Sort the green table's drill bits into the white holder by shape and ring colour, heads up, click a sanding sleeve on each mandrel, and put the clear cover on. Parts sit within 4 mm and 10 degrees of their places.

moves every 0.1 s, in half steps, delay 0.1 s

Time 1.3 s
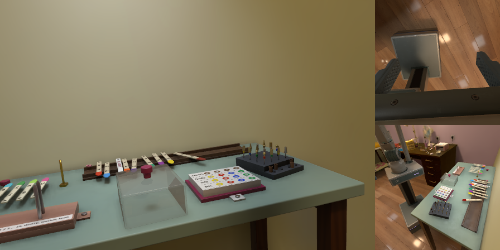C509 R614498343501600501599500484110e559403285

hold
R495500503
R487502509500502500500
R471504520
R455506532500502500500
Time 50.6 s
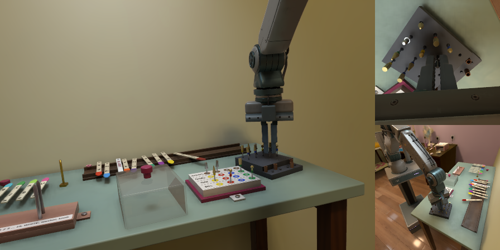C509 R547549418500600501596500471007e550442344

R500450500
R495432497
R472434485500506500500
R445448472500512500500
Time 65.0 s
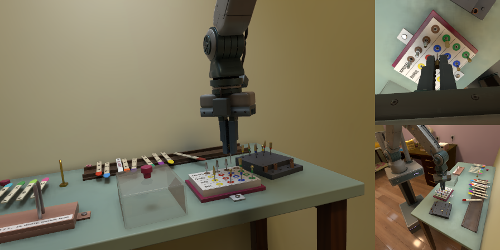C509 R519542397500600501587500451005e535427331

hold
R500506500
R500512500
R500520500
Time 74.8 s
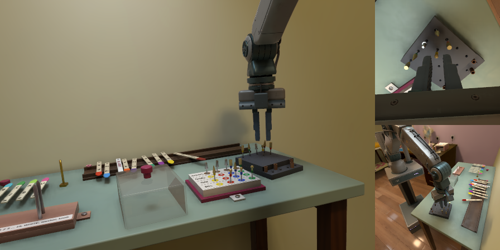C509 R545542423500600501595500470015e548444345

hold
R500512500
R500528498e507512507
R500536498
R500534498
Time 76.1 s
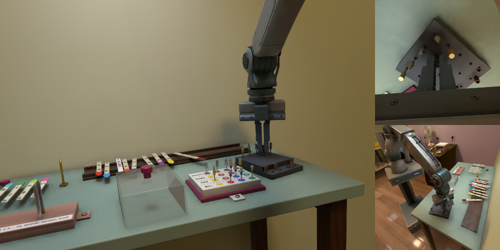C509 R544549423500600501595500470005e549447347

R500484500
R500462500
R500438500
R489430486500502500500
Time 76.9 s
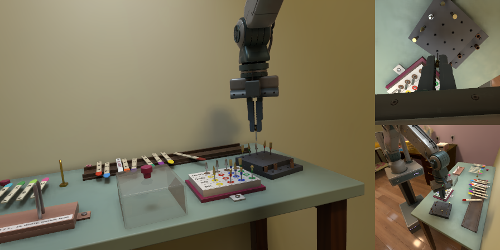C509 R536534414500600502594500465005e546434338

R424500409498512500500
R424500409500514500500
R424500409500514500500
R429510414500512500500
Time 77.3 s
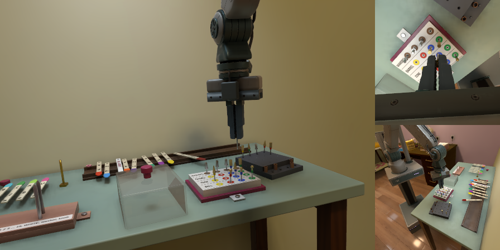C509 R521534395500600502590501457002e538423328

R440526428498510500500
R459538449498506500500
R479538478
R495528495
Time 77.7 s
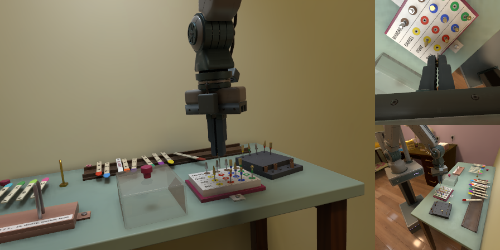C509 R510539382500600501587500452002e531419322

hold
hold
hold
hold
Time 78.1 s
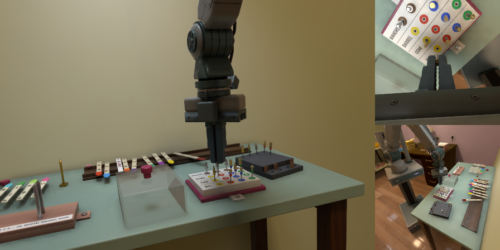C509 R510542382500600501587500452004e530421323

hold
R502514502
R504528501
R504530501
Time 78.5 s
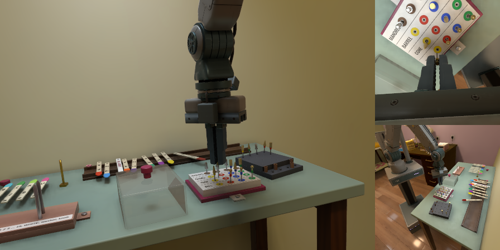C509 R510543382500600501588500452005e530421324

R502522502
R500520500
R500522500
R500516500
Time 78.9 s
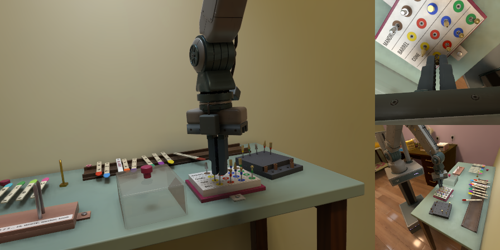C509 R511549382500600501588500452005e530424327

hold
hold
hold
R502504500500502500511
hold
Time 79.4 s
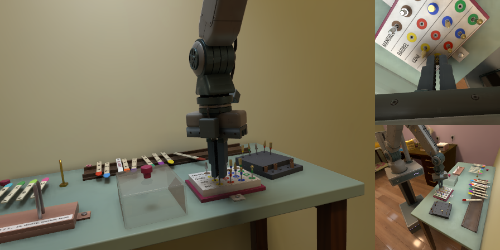C509 R510549382500600501588501452005e529425328

R500502500500500500500
hold
R500486500
R500462500
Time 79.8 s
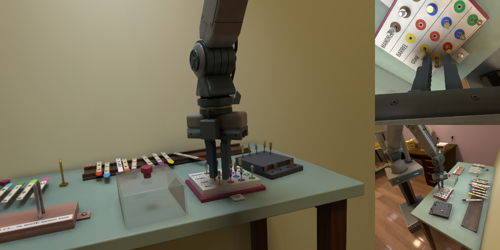C509 R511550382500600501587500451016e529425328

R513446514500498500500
R537448541500494500500
R561466567500490500500
R574484583500490500500
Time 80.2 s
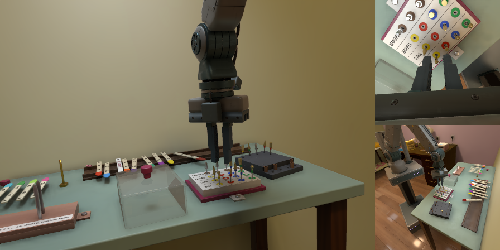C509 R513541385500600501588500453016e532422325

R579496588500488500500
R582500589500488500500
R584502589500488500500
R584500589500488500500
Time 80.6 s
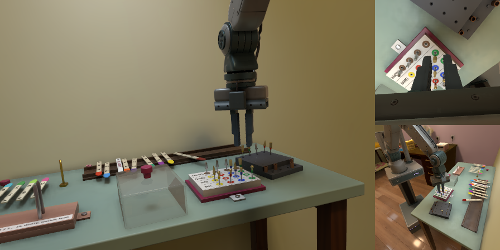C509 R529539403500600501592500460016e541428333

R579502588500488500500
R574504581502490500500
R558510564502492500500
R535516540
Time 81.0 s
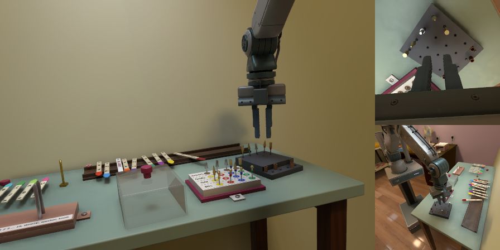C509 R545539421500600500595500468016e549440343

R516518517
hold
hold
R500498500
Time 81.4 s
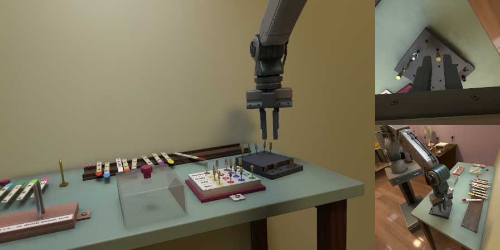C509 R550542426500600501595500470016e551446346

hold
R500508500
R500522500e507512505
R500532500
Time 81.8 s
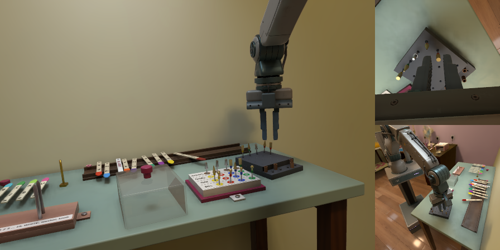C509 R550543426500600501595500470016e551446346

R500534500
R500526498
R500514498
hold
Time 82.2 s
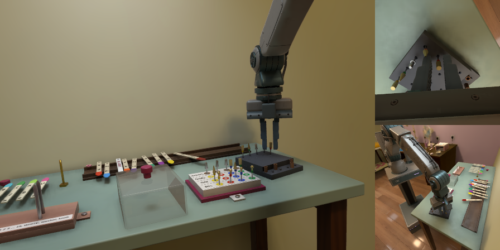C509 R550549426500600501595500470016e552449348

hold
R500500500500500500484
hold
hold
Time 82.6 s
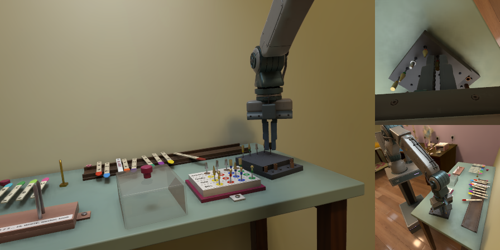C509 R550549426500600501595500470006e552449348

hold
R500494500
R500482500
R500462500
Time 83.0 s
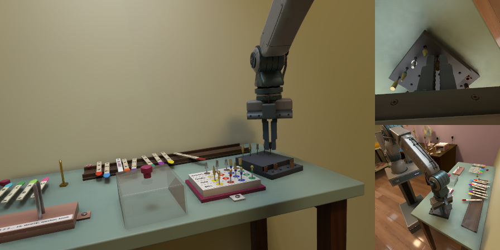C509 R550549426500600501595500470005e552449348

R500438500
R486432491500502500500
R461440469500506500500
R436462448500510500500
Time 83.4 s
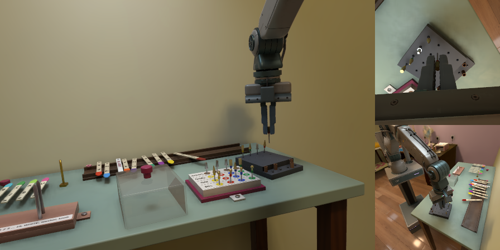C509 R548537425500600501595500469005e551444345

R421480434500512500500
R414494430498512500500
R412500430498512500500
R414502430498512500500
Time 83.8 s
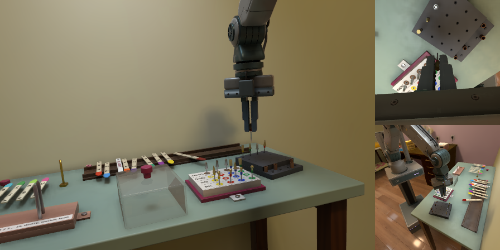C509 R532533412500600501592500461005e544432337

R416502429500512500500
R424512438500512500500
R439530449500510500500
R461540467498508500500
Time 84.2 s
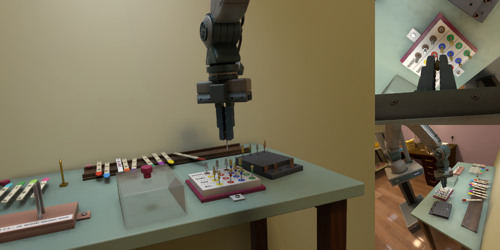C509 R516535398500600501588500453005e535425329

R483538485
R495524497
R502512500
hold
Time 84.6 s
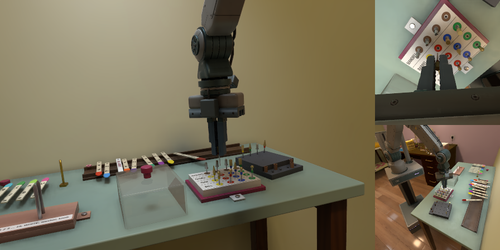C509 R512542395500600501587500451005e532427330

hold
hold
R500506500
R500512500
R500520498
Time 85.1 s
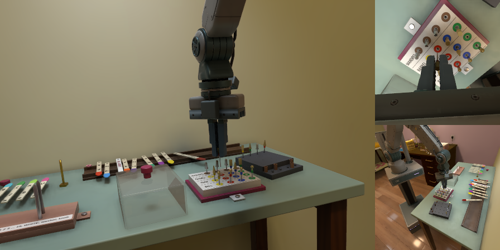C509 R512543395500600501587500451005e532427331

R502522498
R502520500
R500518502
R500520500
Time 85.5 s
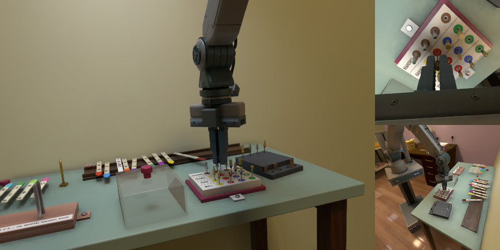C509 R513547395500600501587500451005e531429332

R500522498
R500516500
hold
hold
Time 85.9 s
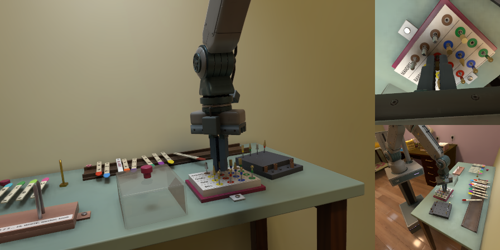C509 R513551395500600501587500451005e531431334

hold
R500500500500500500510
hold
hold
hold
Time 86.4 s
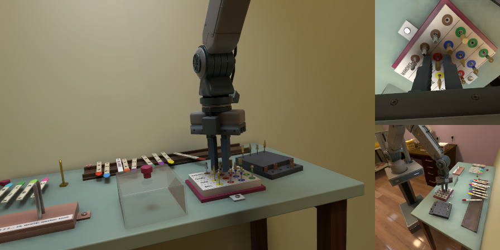C509 R512551395500600501587500451015e531431334

R500496500
R500490500
R500476500
R500462500
R511452516500496500500
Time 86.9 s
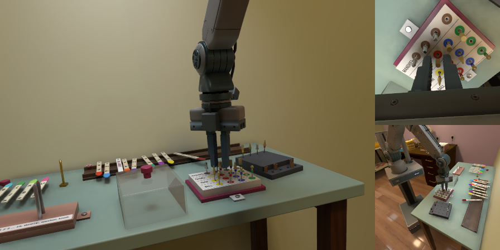C509 R512547395500600501587500451015e531430333

R532454545500490500500
R550466574500484500500
R560484592500480500500
R562498593500480500500
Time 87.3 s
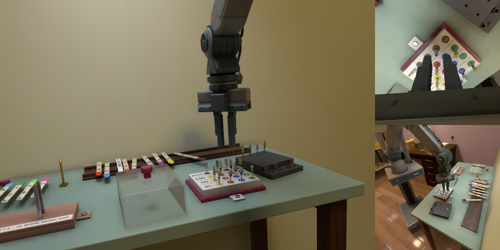C509 R519539405500600501591500458015e535430334

R559506588500482500500
R547510568500486500500
R527516543502492500500
R512516520502496500500
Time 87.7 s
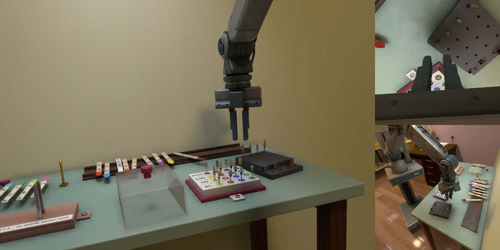C509 R530540422500600500595500469015e541441343

hold
hold
R500500500
hold
R500508500
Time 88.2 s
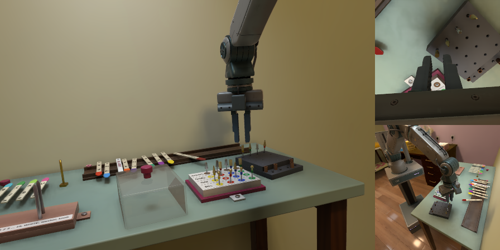C509 R531542423501600501595500470015e542444345

R500520500
R500532498
R500536498
R500528500
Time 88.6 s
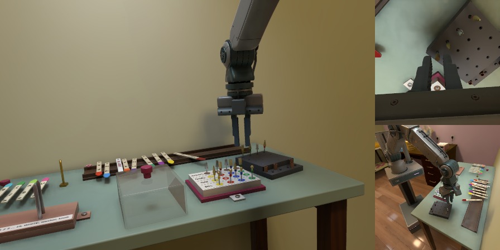C509 R531546423501600501595500470015e542445346

R500514500
hold
hold
R500498500500500500484
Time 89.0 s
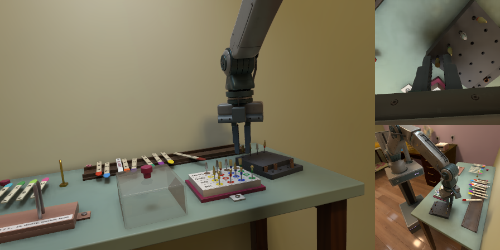C509 R531549423501600501595500470015e541447347

hold
R500500500
hold
R500494500e510498500
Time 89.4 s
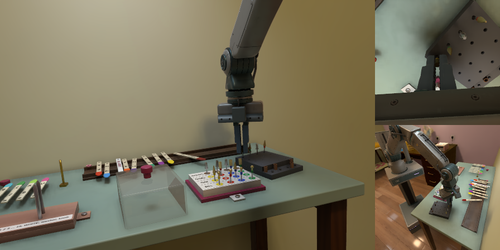C509 R531549423501600501595500470005e541447347

R500484500e509492496
R500462500
R500438500
R487430486500502500500
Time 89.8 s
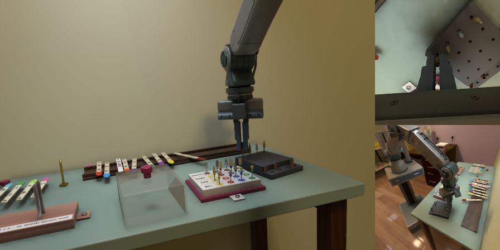C509 R531546423501600501595500470005e543446346

R467440460500508500500
R446462434498514500500
R435480421500516500500
R432496416500516500500
